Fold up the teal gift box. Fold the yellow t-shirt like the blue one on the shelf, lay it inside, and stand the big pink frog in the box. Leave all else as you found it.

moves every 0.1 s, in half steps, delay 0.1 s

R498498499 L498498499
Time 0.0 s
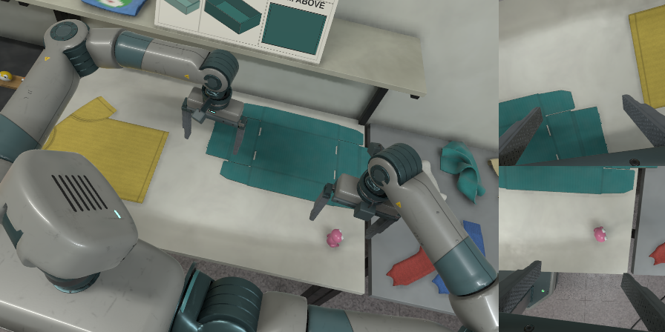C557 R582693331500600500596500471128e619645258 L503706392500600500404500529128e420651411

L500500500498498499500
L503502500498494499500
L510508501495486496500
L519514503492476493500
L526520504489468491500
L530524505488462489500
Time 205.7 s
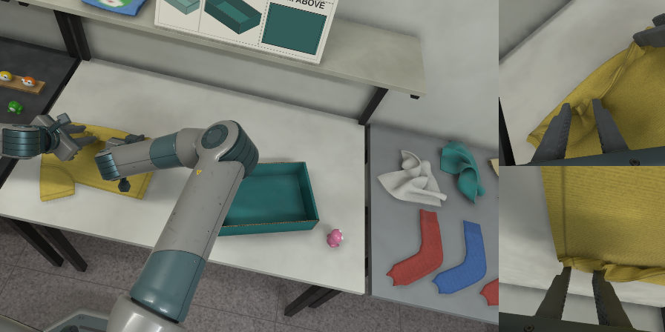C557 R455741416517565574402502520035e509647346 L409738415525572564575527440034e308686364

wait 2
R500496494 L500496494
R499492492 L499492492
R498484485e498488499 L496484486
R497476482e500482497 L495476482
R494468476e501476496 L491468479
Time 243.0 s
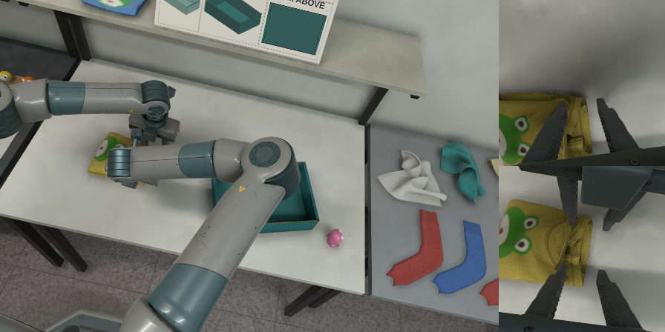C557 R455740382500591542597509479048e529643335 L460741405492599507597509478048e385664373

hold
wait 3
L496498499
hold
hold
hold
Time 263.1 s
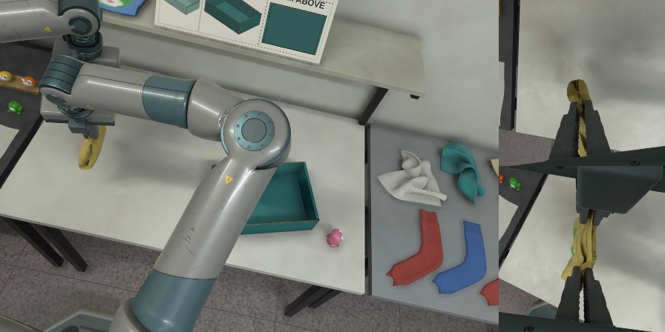C557 R431685377488595528599509511007e518610329 L428685401491600499599509511010e355629372

hold
hold
hold
hold
hold
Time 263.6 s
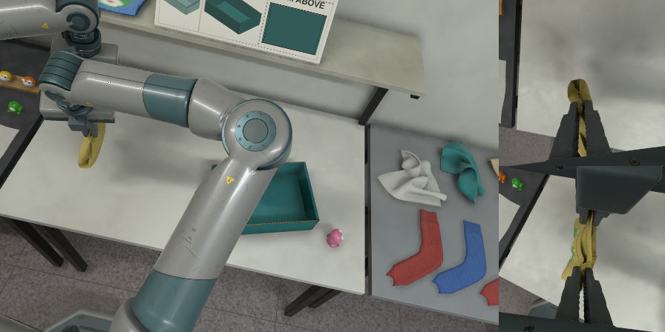C557 R431683377488595528599509512007e518610328 L428684401491600499599509512010e355628372

hold
B500498500
B500491500
B499480500
B499469500
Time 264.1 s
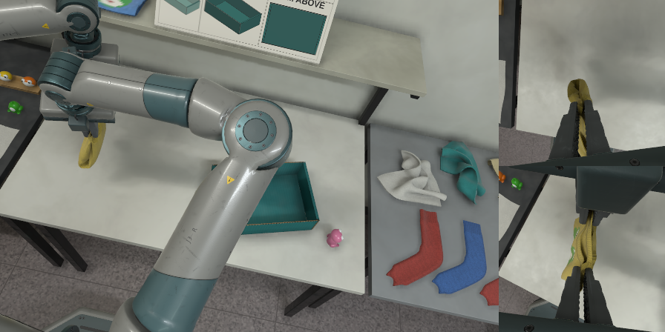C557 R432683377488595528599509512007e519610328 L429684401491600499599509512010e356628372

B499459500
B499451500
B498443501
B498437501
B498432501
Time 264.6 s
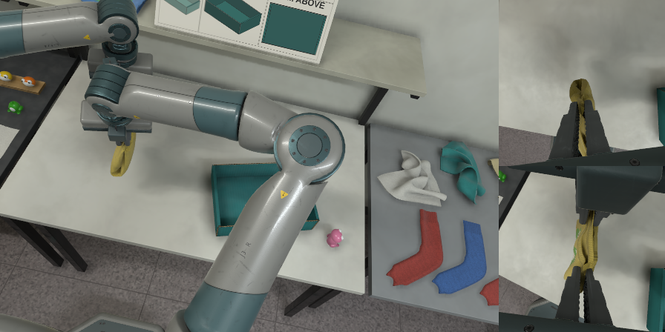C557 R453683372488595528599509512007e540610323 L450684396491600499599509512010e377628367

B497430500
B497428500
B497428500
B498430500
B498434500
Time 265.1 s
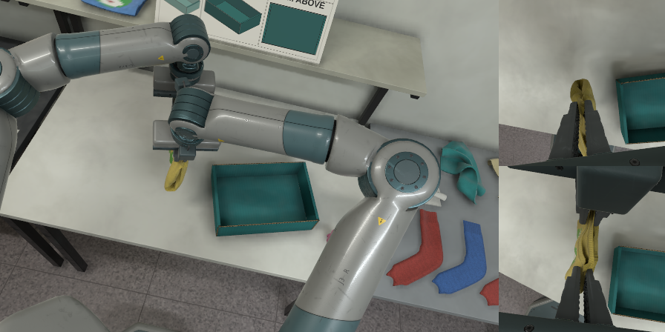C557 R488683364488595528599509512007e575610315 L485684387491600499599509512010e412628359

B498439500
B498446500
B499454500
B499463500
B499473500
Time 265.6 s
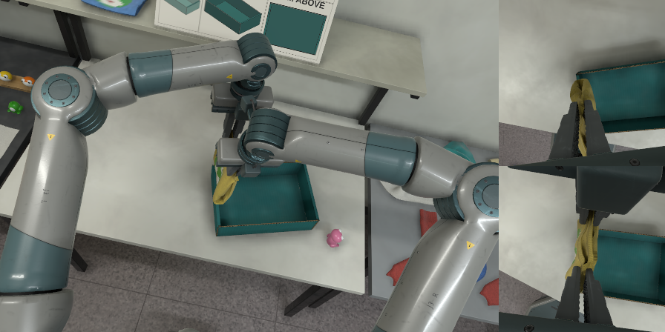C557 R518683357488595528599509512007e604610309 L515684381491600499599509512010e441628352

B499483500
hold
hold
hold
hold
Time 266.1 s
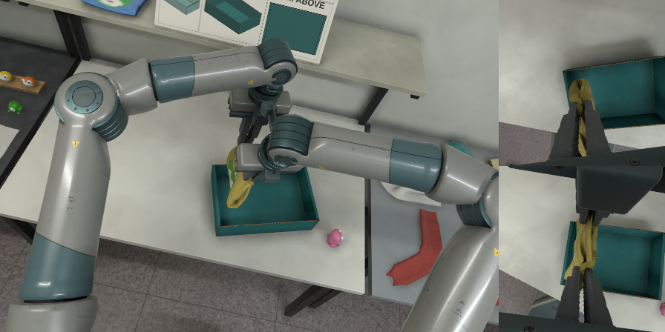C557 R525683356488595528599509512007e612610307 L522684379491600499599509512010e448628350

hold
hold
hold
hold
hold
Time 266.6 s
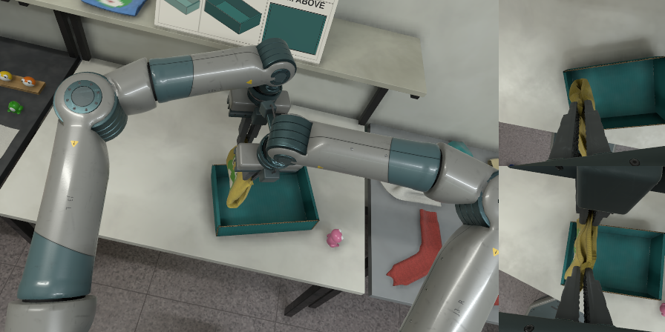C557 R525683356488595528599509512007e612610307 L522684379491600499599509512010e448628350

hold
hold
hold
hold
hold
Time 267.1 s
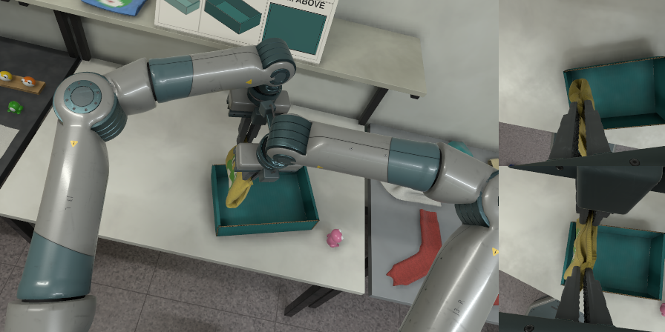C557 R525683356488595528599509512007e612610307 L522684379491600499599509512010e448628350

hold
hold
hold
hold
R500506497500498500500 L500506497500498500500
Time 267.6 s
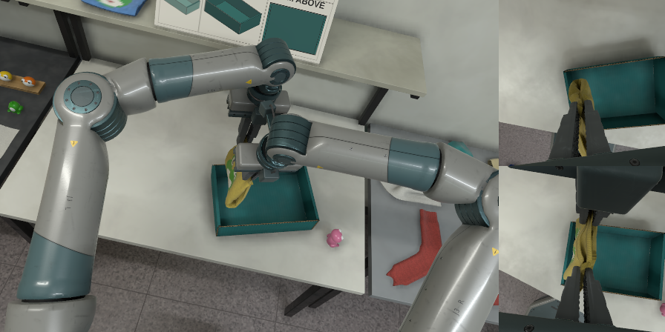C557 R525683356488595528599509512007e612610307 L522684379491600499599509512010e448628350

R501514498 L500512497
R503522497 L500520497500496500500
R503524497500498500500 L500524497
R503526497 L501526496
R503526497502496501500 L501528496502498501500
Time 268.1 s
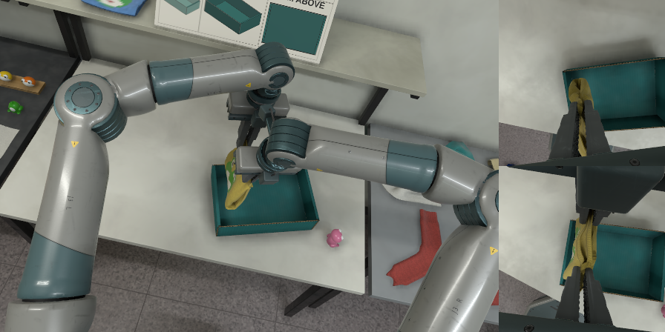C557 R525687356488595528599509513007e612612308 L522687379491600499599509514009e448630351

R503530497 L503530497
R504532495500498503500 L503532497500498503500
R503536497 L503534497
R503536497499498502500 L501536496499498502500
R503538497 L500538497
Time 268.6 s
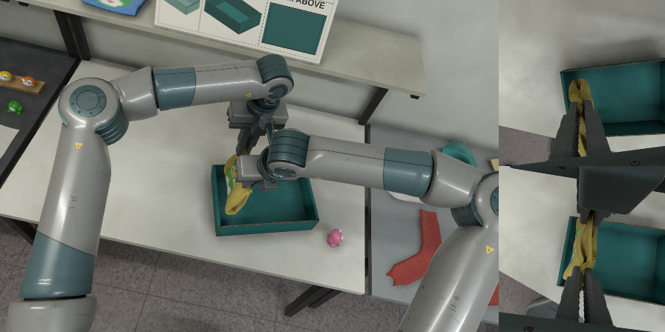C557 R526693355486595528598510515007e614616309 L522694379490599499598510515009e449633352

R501538496500498503500e506524508 L500540497500498503500
R500540497500498503500e506524508 L500542497500498503500
R500542497500498503500 L498542496500498503500
R501544498500498503500 L498542496500498503500
R501544498500498503500 L497542497500498503500
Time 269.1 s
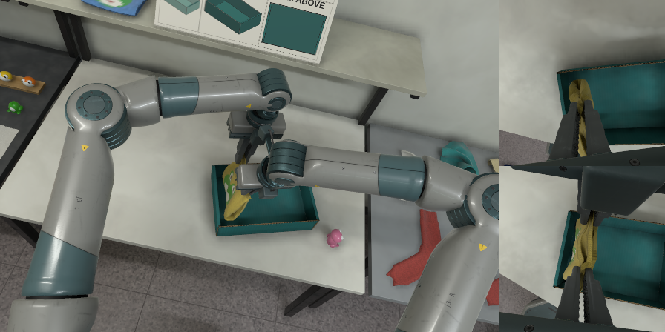C557 R526702355484595527598512516007e616621311 L523703378488599498598512516009e449638353

R503544497499498504500 L500544497500498503500
R503544497 L501542498499498504500
R508540499499500507500 L508540499498500506500
R516540500498500509500 L516538500496500507500
R526536501496500510500 L526538501496502510500
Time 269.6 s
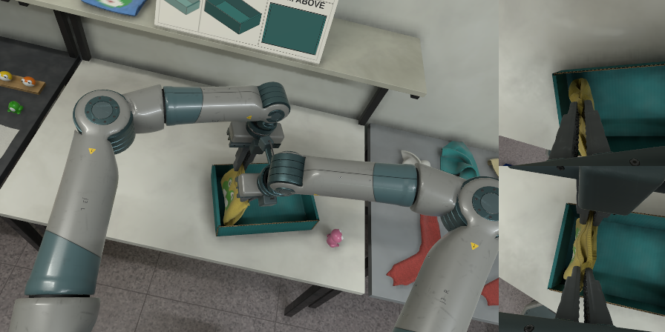C557 R527712355481595526597514517007e618628312 L523713378485599497597515517009e451643354

R531536501496500510500 L533536502496500510500
R531534501496502510500e541534483 L536534502498502511500
R531534501496502510500e540532482 L533532502499502510500
R530530502498502509500e537534482 L533530502501502508500
R531528504499502507500e541538480 L533530502499502507500
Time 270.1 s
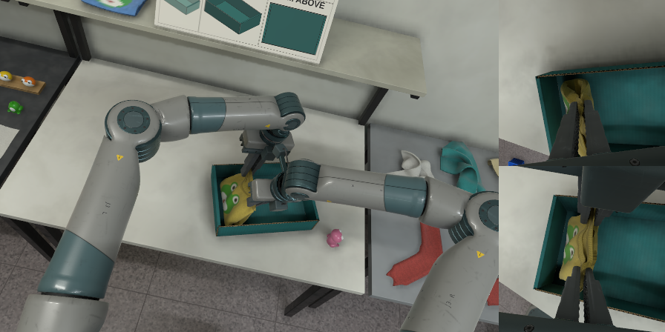C557 R533720356474594524596522516007e627636309 L529721379478597494596523516009e464648353

R531528504499502507500e534536482 L533530502499502507500
R530528502499502507500 L530528502499502507500
R528530501499502507500 L527528502500502506500
R524530500499502507500 L526530501500502506500
R523532501498502506500 L526530501499502507500
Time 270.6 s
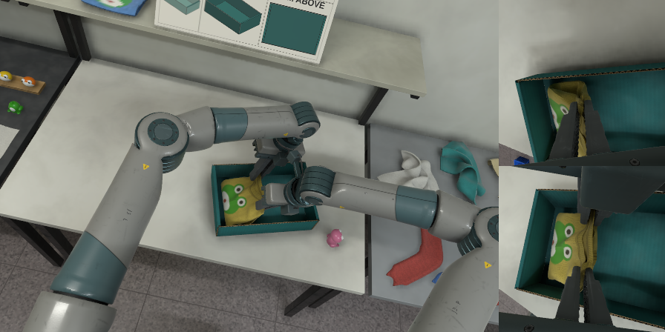C557 R540727357469592523595528514007e634643305 L536727380472596494595528514009e477653351

R520532501498502506500 L523530501498502506500
R520530501498502506500 L520528501499502504500
R518528500 L517530502499502504500
R516526500497500503500 L516528500
R513526501 L516526500499500502500
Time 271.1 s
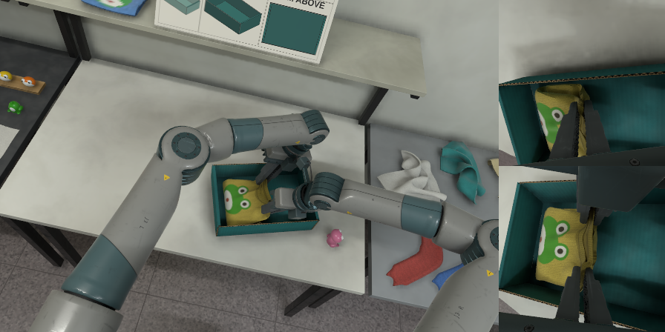C557 R545734357465591522594533513007e639649302 L542734381468595493594532512009e487658348

R513526501 L514524499499500502500
R510524501499502502500 L511522499
R508520499 L508520499499500502500
R507518498499500502500 L506518500
L504512498
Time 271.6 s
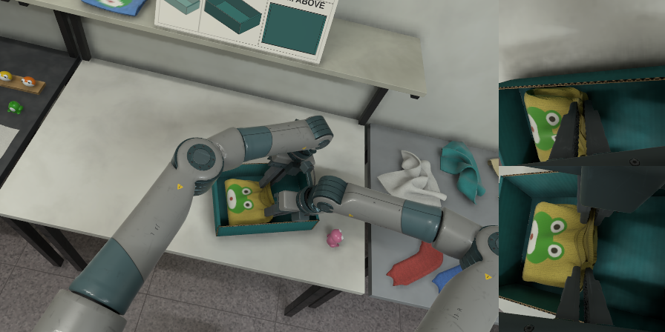C557 R548740358464591521593534512007e641654301 L545740381467594491593534512009e494663345

hold
R500500500 L498500499
hold
hold
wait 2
R504498498498500499535 L503498500500500500532
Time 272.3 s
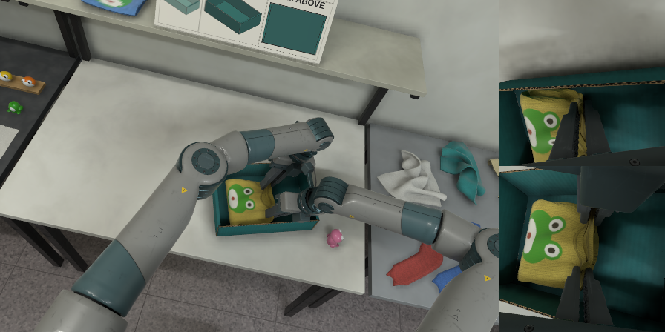C557 R549741358464591520593535512007e642655300 L546742381466594491593534512009e496664344

R508496499 L508496499
R516494500 L514494499
R516492500 L517492499
R513490501 L514490499
R510486501 L510486498
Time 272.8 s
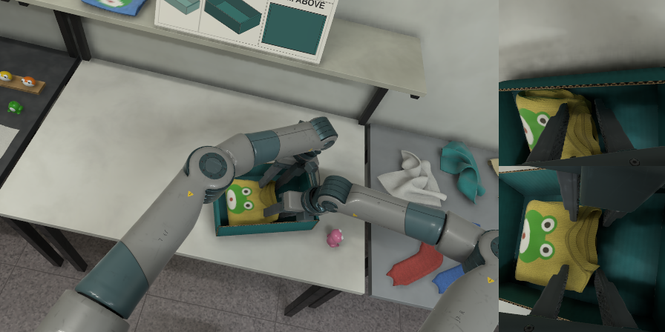C557 R552741358464591520593534512042e643655299 L549741381466594491593535512041e499665342

R507480501501500498500e500482497 L506478500500500497500
R506470500501500496500e498476499 L506470500501500496500
R504460498502502494500 L503460500502500494500
R504450498505502494500 L503450497505502494500
R503444497507502492500 L501442496507502492500
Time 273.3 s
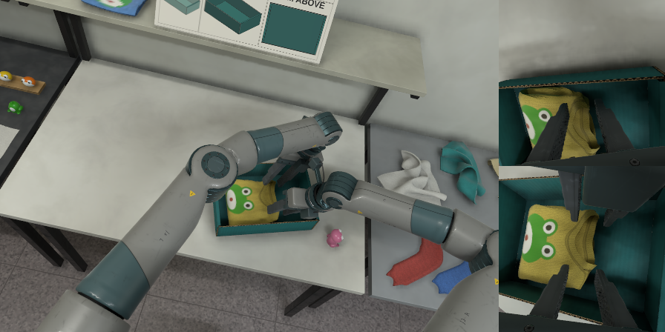C557 R553735358466592521594532511042e643651298 L551736382468594492594533512041e501662342

R501438496508502491500 L500436494506502490500
R498436496506502490500 L497436495508502488500
R495436496506502490500 L495436493509502489500
R494442495505500488500e487454502 L495442493509502489500
R494450492506500490500e483456504 L494450492508502491500
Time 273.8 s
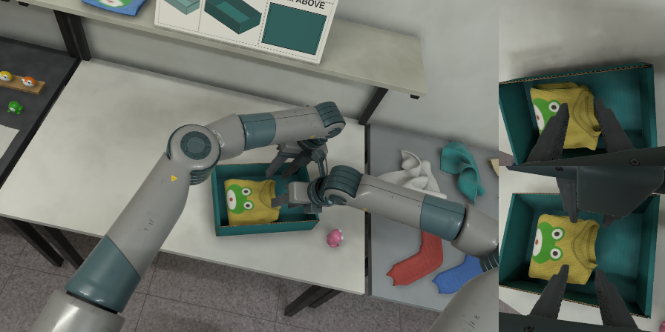C557 R554722358472592526596525512042e643643297 L551723381475597498596525512041e491652346

R495468493505500491500e489472504 L494466495
R495484496e490486505 L495482496501500496500
Re497500503
hold
R498498499
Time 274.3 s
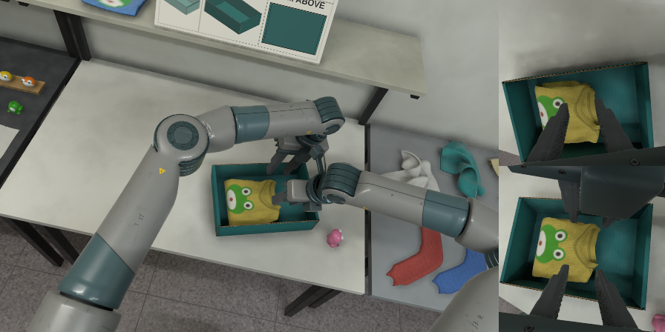C557 R553717357477593528597521512042e641636297 L550718381479598501597521512041e486647348

R500498497500500500533
R501498496499502502500 L493496496
R505498494497506500500 L488496495501500498500
R514496491494512500500 L478494494501500496500
R523494488491518498500 L470490492
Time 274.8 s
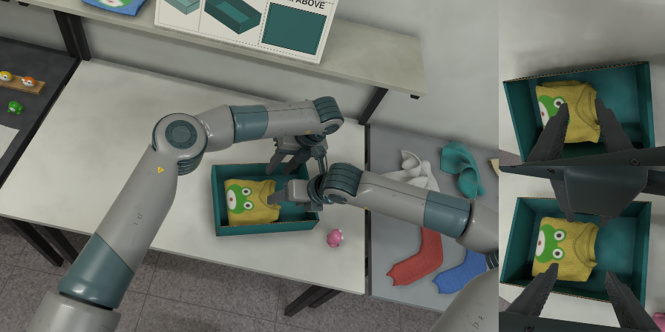C557 R554717357477593528597521510075e641637296 L550717380479598501597521512041e485647348

R534492482486526498500 L455484490501500493500
R542492479483532498500 L447482488501500493500
R548492475483536498500 L434480488501500490500
R551492475483538498500 L427480487501502490500
R551494475483540498500e511488481 L418478487498502490500
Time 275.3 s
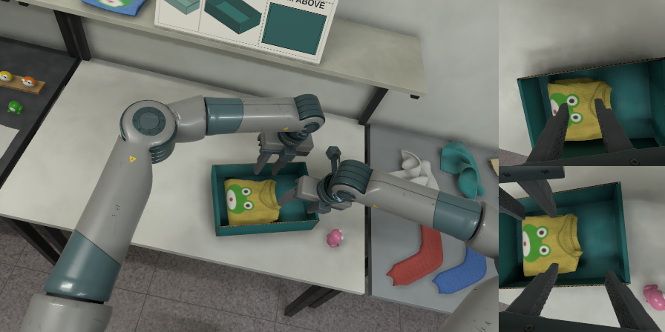C557 R563716353483596522597520487075e644635293 L540715379484599502598515512041e471644352

R548494478483540498500e510486482 L414478489498504490500
R545496478486542498500 L410480491
R544496480486542498500 L410482491498504493500
R543498481489542498500 L410484493497504495500
R541498483489542498500 L410486493497506495500
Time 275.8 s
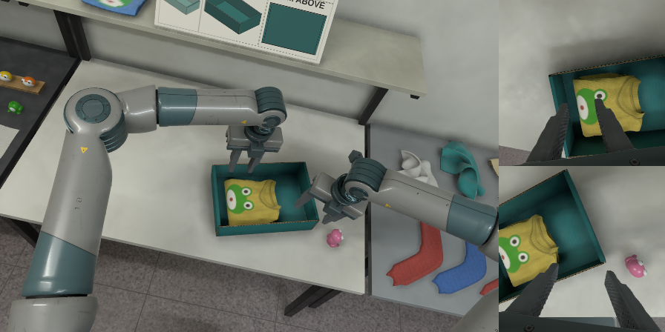C557 R573715349489598516588517456075e647632288 L521711377491600503599509509041e447641354

R540500482489542498500 L409486495498506496500
R539500483489542498500 L409486495498506496500
R537502485489542498500e506494490 L410486496498506496500
R537502485491542498500 L410486496498506496500
R536502486491542498500 L410486496498506496500e416496477
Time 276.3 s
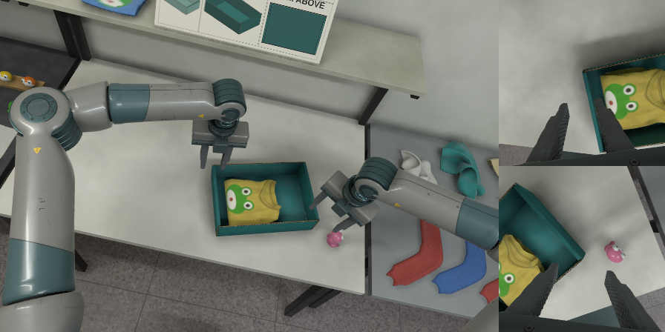C557 R582716346494599510570511430075e649632285 L502708376495600502600505505041e426641352

R537502485491544498500 L409486495498506496500
R536500486491544498500 L410486496497506497500
R534502485491542498500 L413488496497506497500
R534502485491542498500 L420488497497504497500
R533502486491540498500 L430490498498504496500
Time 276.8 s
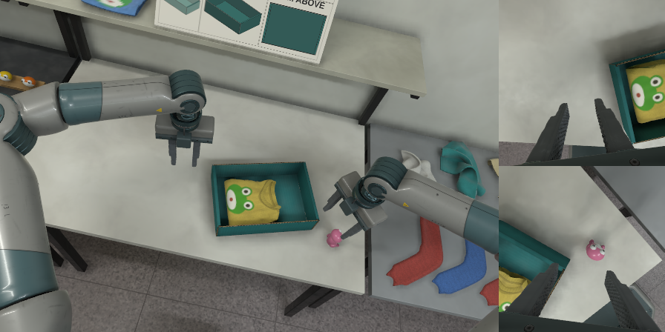C557 R590716343498600505545505411075e651631282 L484705376498600501600502500041e407641346

R529502488494534498500 L443490495500504497500
R525500490494528498500e501496496 L456492496
R518500492496520499500e500494497 L469494496500502500500
R512498495497514500500 L479496497
hold
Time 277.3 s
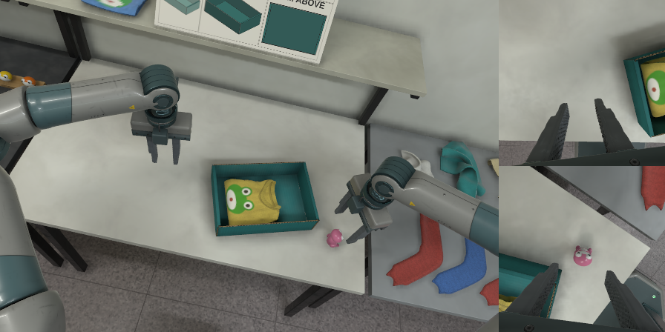C557 R595717341500600500523500403075e652631280 L473704375500600500600500498041e396642340

L494498498
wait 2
R498508499500502500500
R498520499500504500500
R501542498500508500500
R503558500500510500500
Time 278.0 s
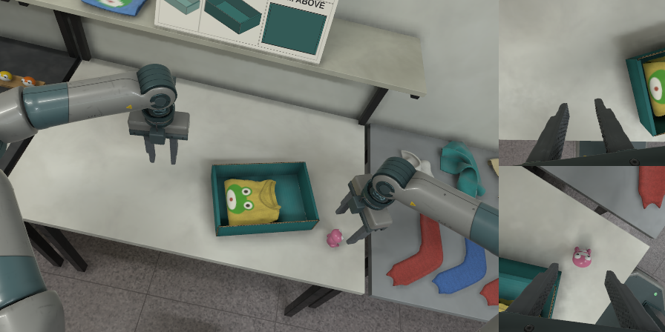C557 R596718341499600500521500402075e652631280 L472704375500600500600500498041e395642340

R503568500501510498500
R501568498
R498564499
R498560499500502500500e494524519
R498560499
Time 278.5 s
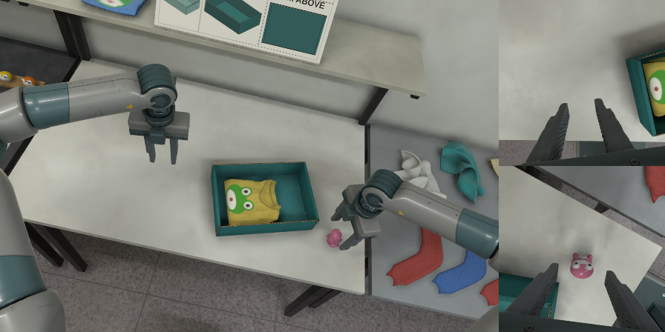C557 R596732341500600500515500401075e653638283 L472704375499600500600501498041e395642340

R500558500
R500548497
R500534497
R500518497
R498508499
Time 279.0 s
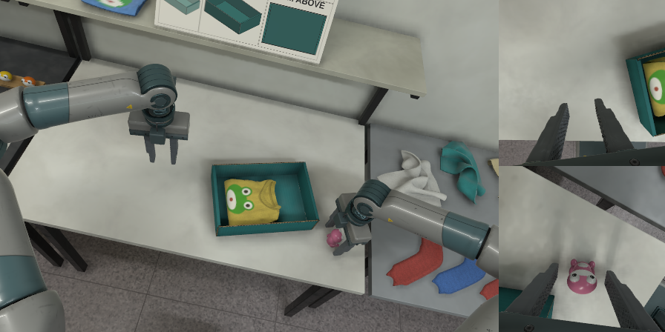C557 R596744341500600499514499401075e652643286 L472704375499600500600501498041e395643340

hold
hold
hold
R500498497500500500496
hold
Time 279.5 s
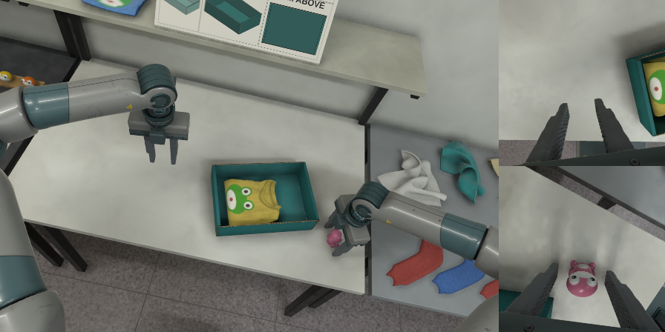C557 R596745341500600500514500401074e652644286 L472704375499600500600501498041e395643340

R500498497500500500496
hold
R498498499500500500496
hold
R500498500500500500496
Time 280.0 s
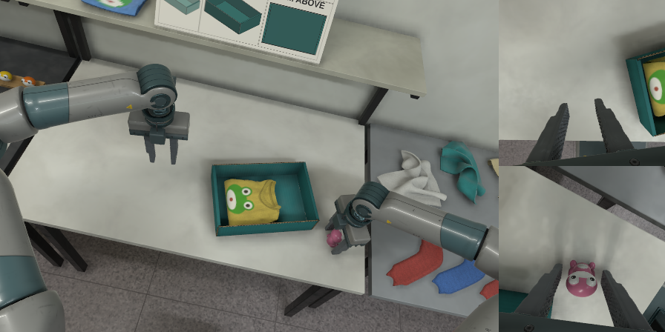C557 R596745341500600500514500401063e652644286 L472704375499600500600501498041e395643340

hold
R501498498500500500496
R500498497
R500498497502500501496
hold
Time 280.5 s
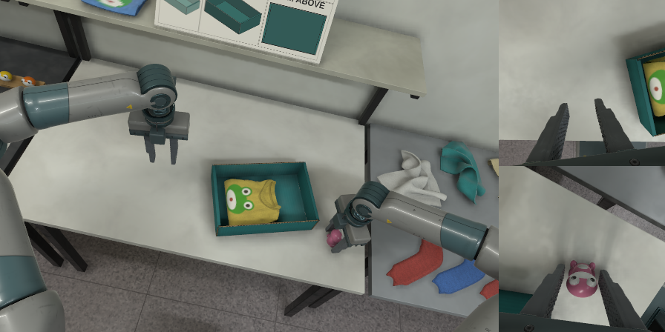C557 R596745341500600500514500401051e652644286 L472704375499600500600501498041e395643340

R498498499500500500496
hold
R498498499500500500496
hold
R500498497501500498496
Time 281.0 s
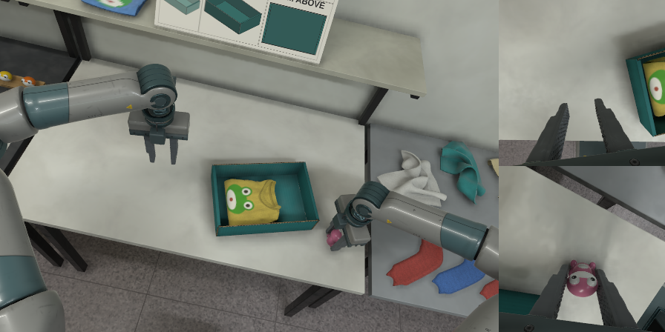C557 R596745341499600500515500401043e652644286 L472704375500600500600501498041e395643340

hold
R500498497500500500496
R498498499500500500505
hold
hold
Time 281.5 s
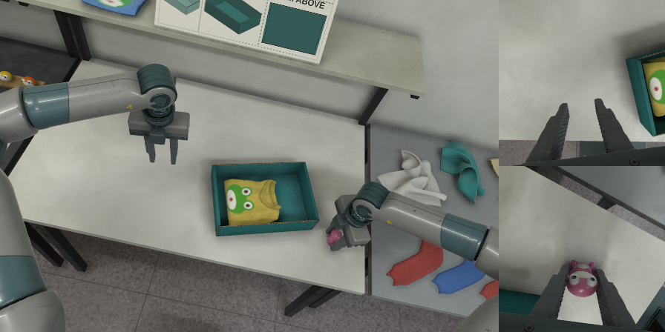C557 R596745341500600500514500401042e652644286 L472704375499600500600501498041e395643340

R501492498
R501484498
R500468497
R498452499
R498436499
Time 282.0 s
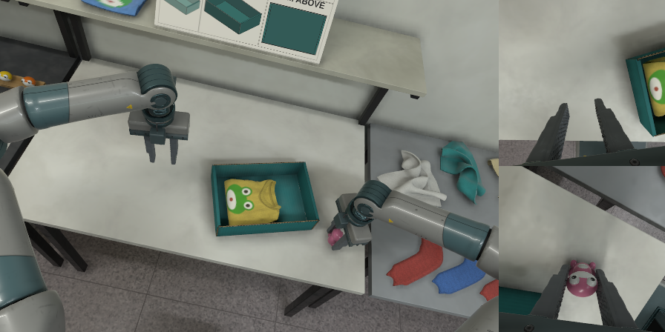C557 R596742341500600500515500401042e652643285 L472704375499600500600501498041e395643340

R500426500e499464489
R498422499e498460487
R498420499e496460489
R493422505e490462496
R484426515
